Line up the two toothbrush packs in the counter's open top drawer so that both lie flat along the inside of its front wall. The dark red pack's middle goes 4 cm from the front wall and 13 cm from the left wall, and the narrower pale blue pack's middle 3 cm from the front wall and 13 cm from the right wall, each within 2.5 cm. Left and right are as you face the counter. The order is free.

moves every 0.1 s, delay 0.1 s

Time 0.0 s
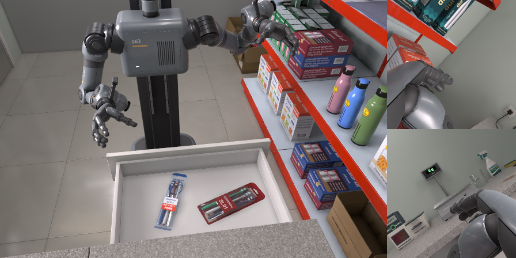C542 R444660427577519439444475421096t517487622i529606624m506607625r482607621e380703540 L572615489478517404403499522096t517513622i529394624m506393625r482393621e556670604

hold
R504501499501499502500t500503501i500499501m500499500r500499500
R510503496501496506500t500508502i500496501m500497500
R522506492502493511500t500504501i500497501m500498500
R536511487504491514500t500498499i500501500m500499500
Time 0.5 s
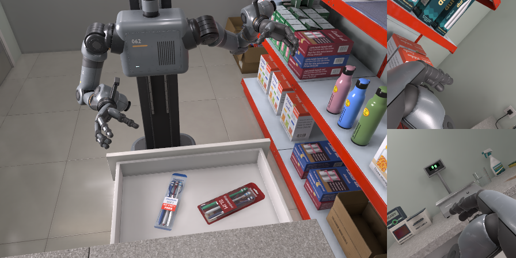C542 R448661426578524442448473419095t517492623i529603624m506605625r482606621e378702537 L572615489478517404403499522096t517513622i529394624m506393625r482393621e556671604

R546514485504491516500m500501500e496489448
R549515484504490516500e502487446
R550516484504490517500e508485447
R551516484504490517500e514482448
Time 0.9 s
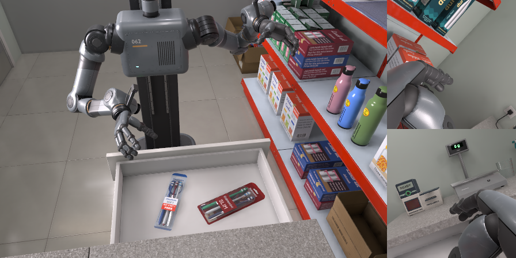C542 R467668420577545455467468411096t517489622i529605624m506606625r482606621e376698516 L572615489478517404402499522096t517513622i529394624m506393625r482393621e556671604

R550517485504490516500
R550517485504490516500
R551518485504489517500
R551519485504489517500
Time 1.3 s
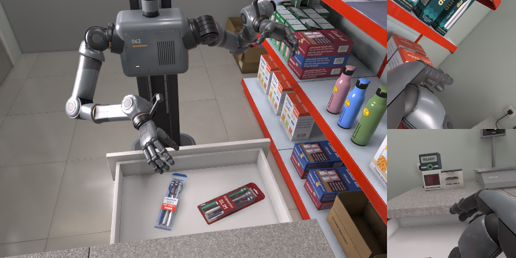C542 R488676413569565469489467406096t517489622i529605624m506606625r482606621e385690496 L572615489478517404402499522096t517513622i529394624m506393625r482393621e556670604

R551520485504490516500e535473462
R550521486504490516500
R549523486504490517500
R550525486504490517500
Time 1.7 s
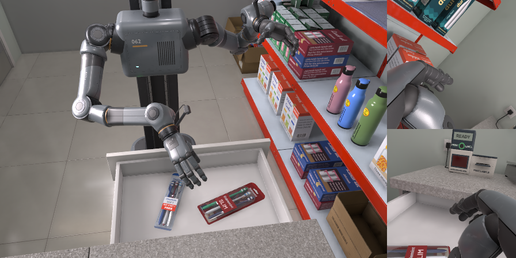C542 R508686407554582483511473404096t517489622i529605624m506606625r482606621e399679480 L572615489478517404402499522096t517513622i529394624m506393625r482393621e557670604

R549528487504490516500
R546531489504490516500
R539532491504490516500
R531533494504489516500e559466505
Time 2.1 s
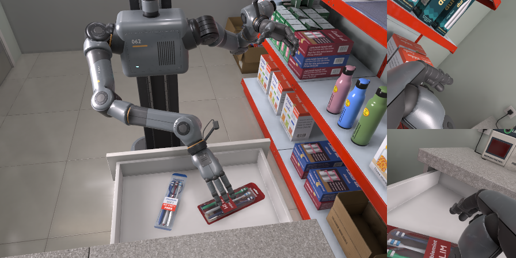C542 R527699401534594495530484406096t517489622i529605624m506606625r482606621e422666473 L572615489478517404402499522096t517513622i529394624m506393625r482393621e557670603

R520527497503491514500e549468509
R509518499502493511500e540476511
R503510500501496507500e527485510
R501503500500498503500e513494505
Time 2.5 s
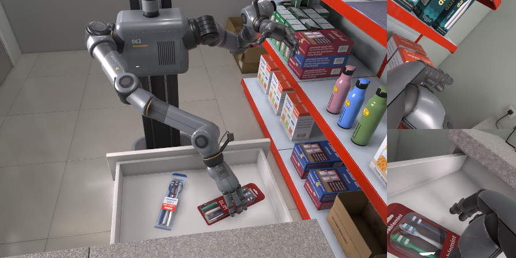C542 R533709399515599503543496410096t517489622i529605624m506606625r482606621e443653476 L572615489478517404402499522096t517513622i529394624m506393625r482393621e556670604

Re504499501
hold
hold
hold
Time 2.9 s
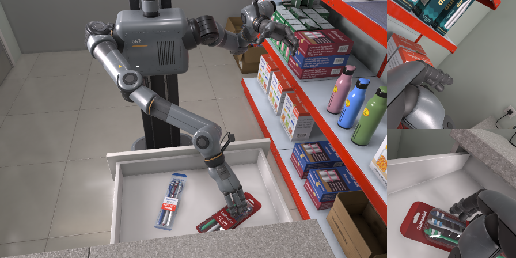C542 R533709399514599503544496410096t517489622i529605624m506606625r482606621e447652478 L572615489478517404403499522096t517513622i529394624m506393625r482393621e556670604

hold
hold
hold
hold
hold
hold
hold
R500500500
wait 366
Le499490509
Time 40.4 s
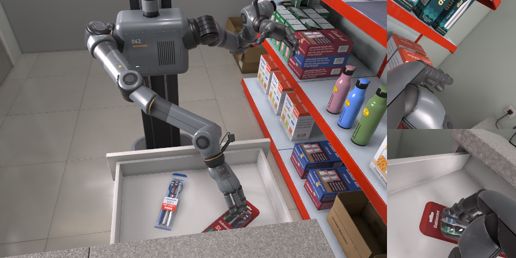C542 R533709399514599503544496410096t517489622i529605624m506606625r482606621e447652478 L572615489478517404402499522096t517513622i529394624m506393625r482393621e556670604

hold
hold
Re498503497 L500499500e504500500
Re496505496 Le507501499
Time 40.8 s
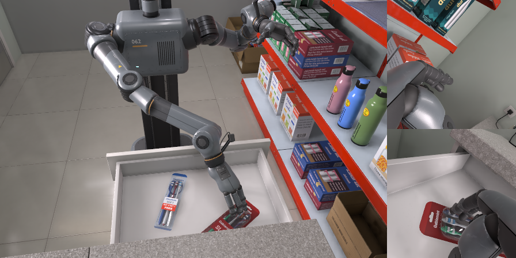C542 R533709399514599503544496410096t517489622i529605624m506606625r482606621e446652478 L572615489478517404403499522096t517513622i529394624m506393625r482393621e556668606

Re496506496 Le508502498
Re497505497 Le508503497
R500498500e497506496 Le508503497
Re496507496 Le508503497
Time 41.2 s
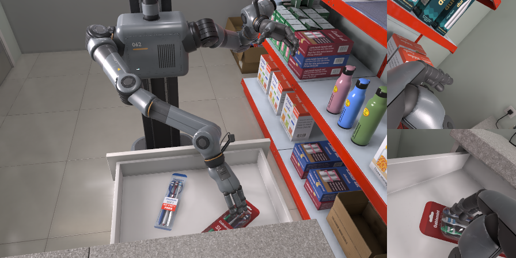C542 R533709399514599503544496410096t517489622i529605624m506606625r482606621e445654476 L572615489478517404403499522096t517513622i529394624m506393625r482393621e559669605

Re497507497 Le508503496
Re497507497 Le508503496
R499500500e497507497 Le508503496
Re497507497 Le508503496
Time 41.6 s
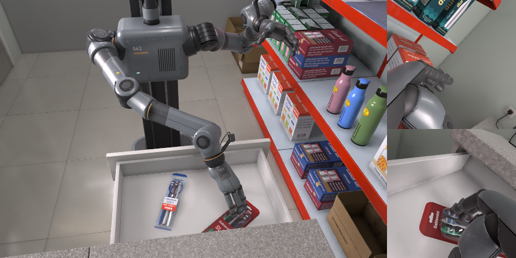C542 R533709399514599503544496410096t517489622i529605624m506606625r482606621e443657475 L572615489478517404403499522096t517513622i529394624m506393625r482393621e563670604

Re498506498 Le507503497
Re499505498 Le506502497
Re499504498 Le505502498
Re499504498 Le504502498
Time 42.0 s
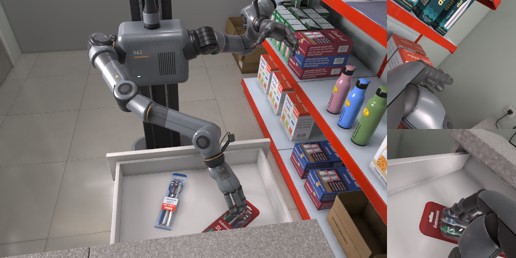C542 R533709399514599503544496410096t517489622i529605624m506606625r482606621e442660474 L572615489478517404403499522096t517513622i529394624m506393625r482393621e565671602

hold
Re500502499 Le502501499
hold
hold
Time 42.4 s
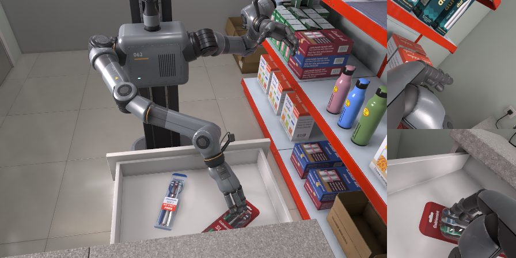C542 R533709399514599503544496410096t517489622i529605624m506606625r482606621e442661473 L572615489478517404403499522096t517513622i529394624m506393625r482393621e567672602

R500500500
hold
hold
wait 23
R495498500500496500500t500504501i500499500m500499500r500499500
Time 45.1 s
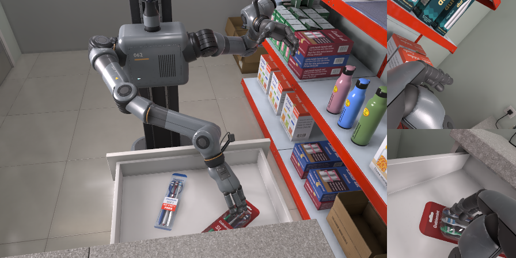C542 R533709399514599503544496410096t517489622i529605624m506606625r482606621e442662473 L572615489478517404403499522096t517513622i529394624m506393625r482393621e567672601

R487496500500491500500t500510502i499494501m500493500r501494500
R474496500500486501500i499493501m500489500r501489500
R464496501499482501500i499494500m500495500r500495500
R459496501499481500500i500496500m500496500r500496500
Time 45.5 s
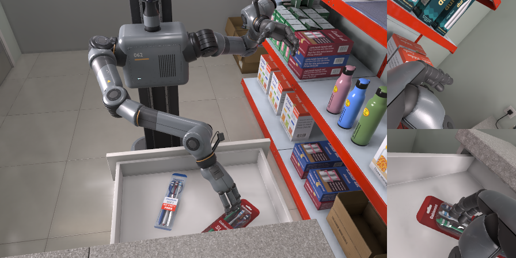C542 R525708399512599504557496418084t517497624i528598625m506597625r483597621e433663469 L572615489478517404403499522096t517513622i529394624m506393625r482393621e567672601

R457498502500481501500t500504500i500499500m500499500r500498500
R456499503500480501500t500515501i500493501m500495500
R456500503500480501500t500502500i500498500m500499500e458500496
R456501503500480501500t500496499
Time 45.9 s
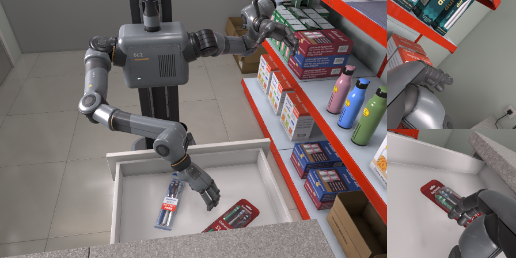C542 R507708401510599506578496438070t517506625i528592625m506594625r483595621e413667465 L572615489478517404403499522096t517513622i529394624m506393625r482393621e567672601

R457501503500480501500t500492499i500503499m500501500
R462501503500480501500
R469503503500481501500
R479504502500484501500
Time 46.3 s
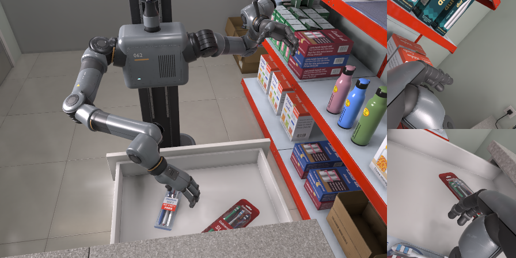C542 R490708402506600508593497463079t517499624i528594625m506595625r483595621e399667465 L572615489478517404403499522096t517513622i529394624m506393625r482393621e567672601

R488504501500488501500
R495501500
R499500500500498500500
R500500500
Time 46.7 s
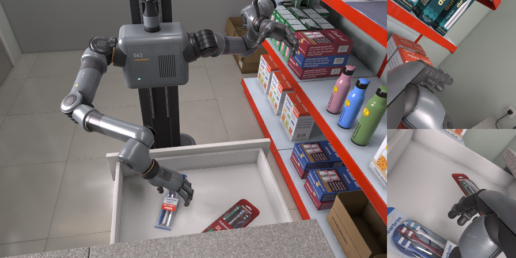C542 R485709403504600508597498477079t517499624i528595624m506595625r483595621e397667465 L572615489478517404403499522096t517513622i529394624m506393625r482393621e567672601

hold
hold
R500502500
R500504499
R499506499
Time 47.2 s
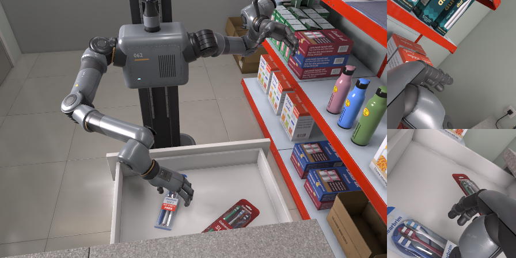C542 R485710403504600508597498477079t517499624i528595624m506595625r483595621e397667465 L572615489478517404403499522096t517513622i529394624m506393625r482393621e567672601

R500506499
R500505499
R500505499
R499505499
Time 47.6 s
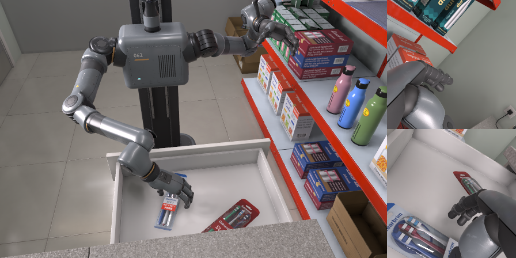C542 R485712402504600508597498477079t517499624i528595624m506595625r483595621e398668465 L572615489478517404403499522096t517513622i529394624m506393625r482393621e567672601

R499505500
R500505500
R500506500
R500506500
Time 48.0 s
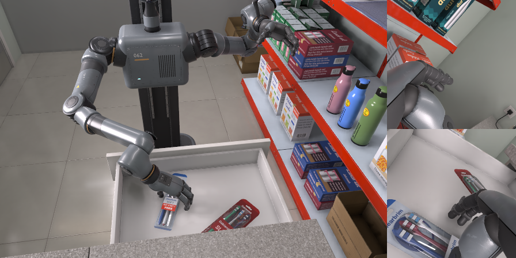C542 R485715402504600508597498477079t517499624i528595624m506595625r483595621e398669466 L572615489478517404403499522096t517513622i529394624m506393625r482393621e567672601

R500505500
R499500500
hold
hold
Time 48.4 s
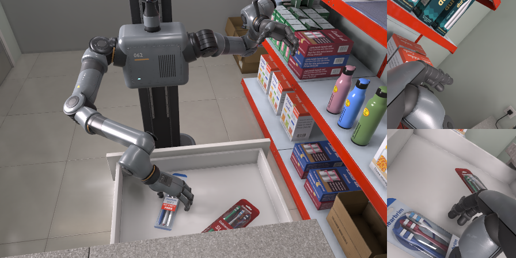C542 R485715402504600508597498477080t517499624i528595624m506595625r483595621e399669466 L572615489478517404402499522096t517513622i529394624m506393625r482393621e567672601

hold
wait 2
Rt500505500i499494500m500495500r500495500
R500499501
Rt500505500i499494500m500495500r500495500
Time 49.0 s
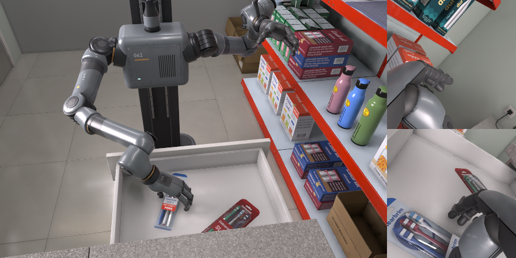C542 R485715402504600508597498477078t517499624i528593624m506594625r483594621e398669466 L572615489478517404403499522096t517513622i529394624m506393625r482393621e567672601

Rt500502500i500499500m500499500r500496500
Rt500505500i500496500m500499500
Rt500502500i500499500m500498500
Rt500504500i500497500
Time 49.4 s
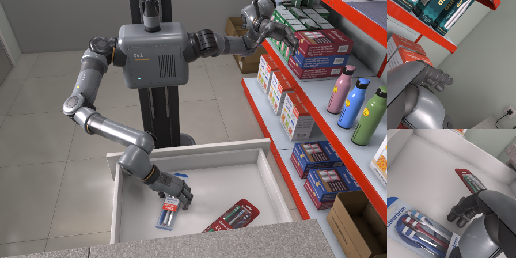C542 R485715402504600508597498477068t517504624i527587624m506590625r484588621e398669466 L572615489478517404403499522096t517513622i529394624m506393625r482393621e567672601

Rt500501500i500501500m500498500
Rt500505500i499494500m500495500r500495500
Rt500510500m500490500r501489500
Rt500505500m500495500r501494500
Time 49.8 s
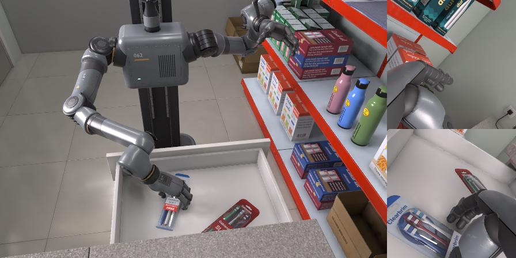C542 R485715402504600508597498477059t517509624i527583625m506585625r484585621e398669466 L572615489478517404403499522096t517513622i529394624m506393625r482393621e567672601

Rt500499500i500500501m500495500r500495500
Rt500505500i500497500m500500499r500499500
Rt500512499i500494499m500499499
Rt500517498i499492499m500498499r500499500
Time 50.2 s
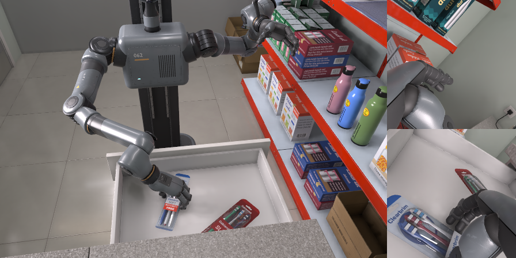C542 R485715402504600508597498477055t517510624i527581625m506581624r484580621e398669466 L572615489478517404403499522096t517513622i529394624m506393625r482393621e567672601

Rm500497500
R500498500t501516499i499491500m500495500
R500495500t501515499
R500491500i499490499r500497499
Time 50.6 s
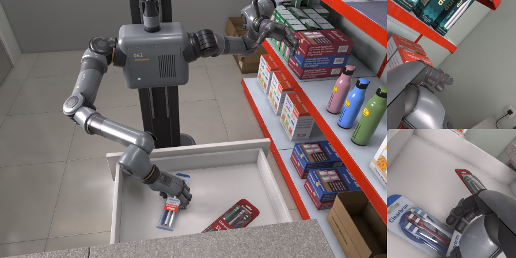C542 R485714402504600508597498477052t517512624i527581625m506581625r484581621e398669466 L572615489478517404403499522096t517513622i529394624m506393625r482393621e567672601

R500488500i499491499
R500488500
R500489500
R500492500500500501500
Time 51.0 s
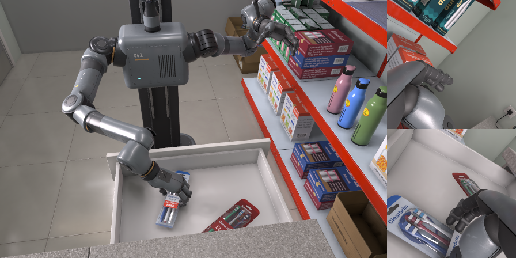C542 R485710402504600508597498477052t516512624i527580625m506581625r484580621e398667465 L572615489478517404403499522096t517513622i529394624m506393625r482393621e567672601

hold
hold
hold
hold
R498500500500504499500t502514498i499492499r500498500
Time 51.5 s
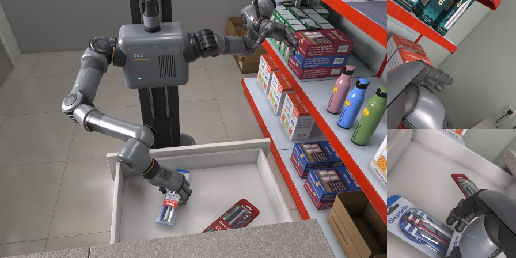C542 R485708402503600508597499477052t516512624i527580625m506581625r484580621e398666465 L572615489478517404403499522096t517513622i529394624m506393625r482393621e567672601

R496500501500508499500t502513499i499493499
R494500502500513500500t502512499m500497499
R494499503500516500500t501512499i500494499r500499500
R493500505500518500500
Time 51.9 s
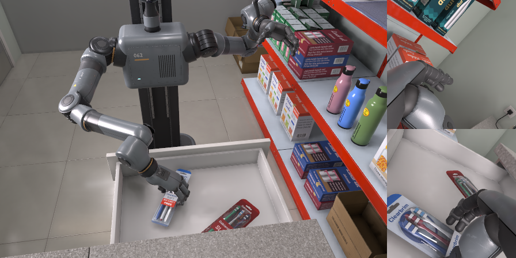C542 R483708402505600508594498466053t517511624i527580625m506580625r484580621e394668466 L572615489478517404403499522096t517513622i529394624m506393625r482393621e567672601

R492500506500518500500t500511499m500497500
R492500508500518500500
R492500509500518500500
R492500510500518500500
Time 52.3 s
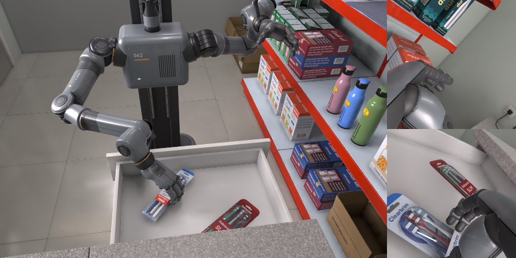C542 R480708405507600506582498442053t517511624i527581624m506581625r484580621e386670469 L572615489478517404403499522096t517513622i529394624m506393625r482393621e567672601

R491500510500518500500e486503506
R491499510500518499500
R492500510501518499500
R492500510501518500500
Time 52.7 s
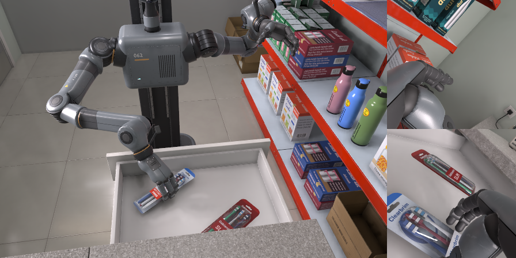C542 R477708409509600503564497423053t517511624i527581624m506581625r484581621e380672472 L572615489478517404403499522096t517513622i529394624m506393625r482393621e567672601

R492500509500518500500
R492500508500518500500
R493501508501518500500
R494502507501517500500
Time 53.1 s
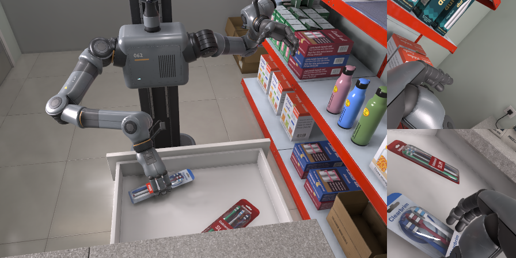C542 R473708413510600501540497409053t517511624i527581624m506581625r484581621e378676474 L572615489478517404403499522096t517513622i529394624m506393625r482393621e567672601

R495504505500517501500
R496508504500514501500
R497511503501511500500
R498511502
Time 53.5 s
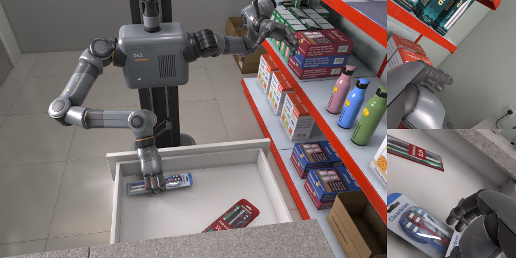C542 R471710415509600499517497401053t517511624i527581624m506581625r484581621e379679475 L572615489478517404403499522096t517513622i529394624m506393625r482393621e567672601

R499509501500502500500t500508500i500496500m500498500
R500506500t500503500i500499500m500499500r500499500
R500503500t500499500i500501500m500501500r500501500
R501500499504499501500t500499500i500501500r500502500
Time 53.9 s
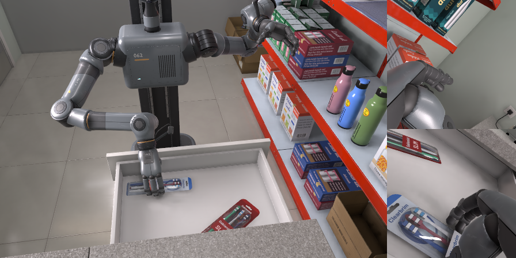C542 R471714416510600499511498401054t517511624i527581625m506581625r484581621e380681476 L572615489478517404403499522096t517513622i529394624m506393625r482393621e567672601

R501498499508499502500t500499500i500502500m500502500r500503500
R501496497513499502500t500498500i500502500m500503500r500503500e509488491
R500495496516498502500m500502500
R500494497516498502500t500499500
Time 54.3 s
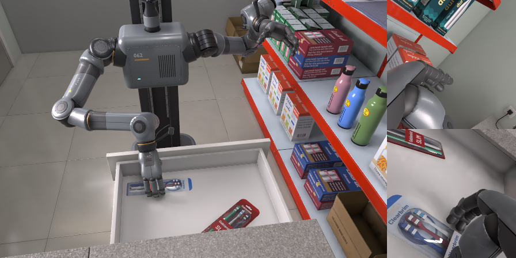C542 R471714416508599510512509401058t517509624i527583625m506583625r484583621e383678473 L572615489478517404402499522096t517513622i529394624m506393625r482393621e567672601

R500495499515498502500t500504500i500498500m500497500r500498500
R500496502511499502500t500504500m500499500
R499499506506500501500t500507500i500495500m500498500r500495500
R498500509503500500500t500503500m500496500
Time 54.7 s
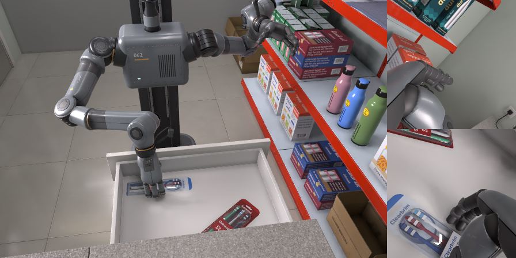C542 R471712416504595531514530406056t517511624i527583625m506583625r484583621e388674470 L572615489478517404402499522096t517513622i529394624m506393625r482393621e567672601

R498501510i500498500m500498500r501494500
R499501509t500506499i500497500m500497499
R499501507t500509499i500495500m500497499
R499501506t500503500i500496500m500495500
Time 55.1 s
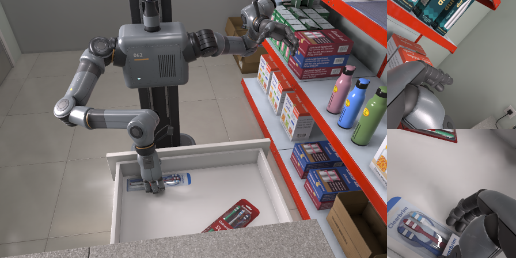C542 R470712420505594534514533406048t517515624i526579625m506580625r485577621e386675471 L572615489478517404403499522096t517513622i529394624m506393625r482393621e567672601

R498500504t500501500i500498500m500499500
R499500502t500504500i500497500m500498500
Rt501509499i500495500m500497500
Rt500498500i500501500m500499500
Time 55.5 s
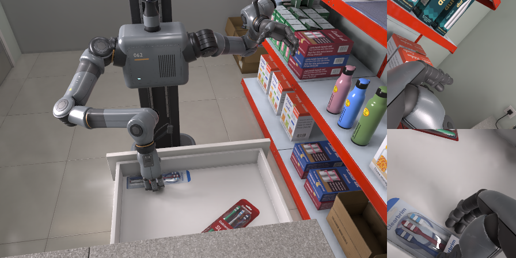C542 R470712422504594534514533406039t517520623i526575625m506577624r485576621e385676471 L572615489478517404403499522096t517513622i529394624m506393625r482393621e567672601

Ri500502500
R500499500t500496501i500501500m500499500r500498500 L499500499r500502500
R500495499i500499500 L498503495502501498500t500495501i500503501m500501500
R500489498t500501500r500498500 L496508488505502497500t500499500i500501500r500501500
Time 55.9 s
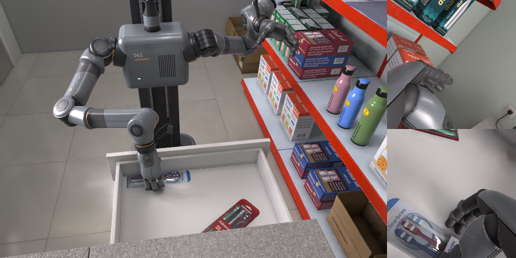C542 R470712422504594534514533407039t517520623i526575625m506575624r485575621e385676471 L572615489478517404403499522096t517513622i529394624m506393625r482394621e567672601

R499480495498502497500i500499500 L492515476508503495500t500494502i500504501m500503500
R499474494497504494500 L489520468510504495500t500502500i500499500m500501500
R499481496498503495500 L492514478507503497500e514493484
R499492499499501498500 L497506492e509514480
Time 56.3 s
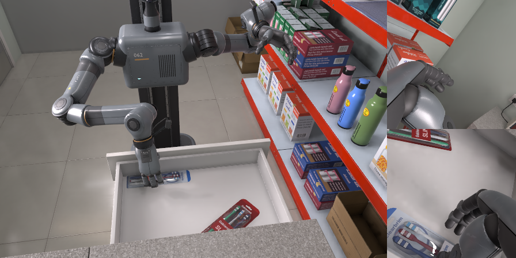C542 R470704420509595531512530405036t517521623i526573625m506574624r485573621e385674471 L569621480475528407404503527096t517509623i529397624m506395625r482395621e572665599

Le506523478
Le505523477
L500500500e504523475
Le503523474
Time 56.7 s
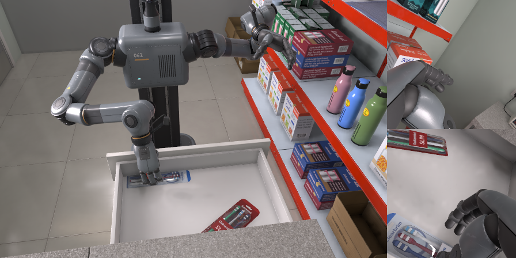C542 R470702420511595530512529405036t517521623i526573625m506574624r485573621e384674471 L568623478475530408404503528096t517511622i529395624m506395625r482395621e575672589

Le502522473
Le501521472
R499493498498503497500t500493500i501506500m500506500r499506500 L496506490502501498500e502511477
R498478494496506491500t500488500i501512500m500511500r499512500 L490517473507503496500e508494486
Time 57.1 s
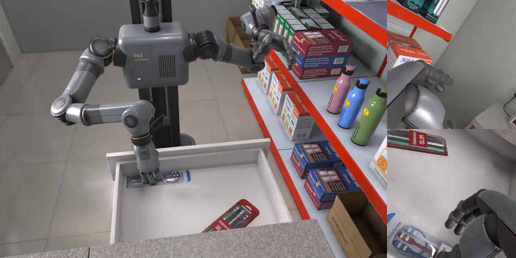C542 R470702419511595530512529405036t517521623i526573625m506574624r485573621e384674471 L568623478475530408404503528096t517511622i529395624m506395625r482395621e576682578

R496468492494509486500t500484500i501516500m500516500r499515500e483499506 L486525462510504494500
R494466490493510485500t500482500i502517500m500517500r498517500 L485528458511504493500
R493467489492510485500t500486500i501512500m500513500r499513500 L485528458511505493500
R493468489493510485500t500492500 L486528458511505494500
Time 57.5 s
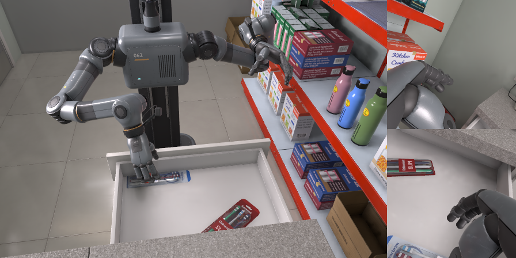C542 R469691416530593519504519402070t517504624i528591625m506590625r484590621e379674473 L563633464473544414406507533096t517511622i529395624m506395625r482395621e580676572

R493468488493509485500 L485528458510505494500
R492469487493509485500i500501500 L485528458510504494500
R491473488493509486500 L486527461510504494500
R493482491494508489500 L489522468508504495500
